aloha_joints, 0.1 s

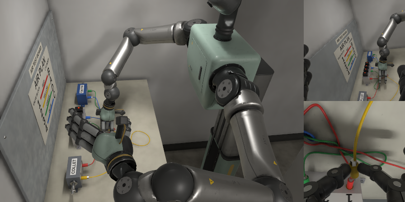R joints 72 36 -101 97 -56 -26 41, 541 -134 958, 25 10 -96, -24 97 4, 8, tips 0 -14 144, 23 78 145, 0 12 146, -23 80 144. L joints 27 79 2 93 -59 62 130, 511 360 1484, 28 -96 -10, -91 -23 -34, 126, tips 0 76 145, 23 -74 147, 0 -74 147, -23 -74 147. Torso joints 937. Base. Camera 472 839 1939, -15 -76 -63, -99 15 5
[0.479, 1.382, 0.037, 1.626, -1.035, 1.089, 2.276, 1.00, 0.000, 0.076, 0.145, 0.023, -0.074, 0.147, 0.000, -0.074, 0.147, -0.023, -0.074, 0.147, 1.265, 0.623, -1.768, 1.697, -0.983, -0.456, 0.723, 0.06, 0.000, -0.014, 0.144, 0.023, 0.078, 0.145, 0.000, 0.012, 0.146, -0.023, 0.080, 0.144, 0.937, 0.000, 0.000, 0.000]

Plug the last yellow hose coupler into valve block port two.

[0.481, 1.384, 0.033, 1.624, -1.033, 1.091, 2.275, 1.00, 0.000, 0.076, 0.145, 0.023, -0.074, 0.147, 0.000, -0.074, 0.147, -0.023, -0.074, 0.147, 1.244, 0.643, -1.749, 1.596, -0.961, -0.432, 0.740, 0.00, 0.000, -0.002, 0.138, 0.023, 0.078, 0.144, 0.000, -0.008, 0.136, -0.023, 0.080, 0.145, 0.937, 0.000, 0.000, 0.000]
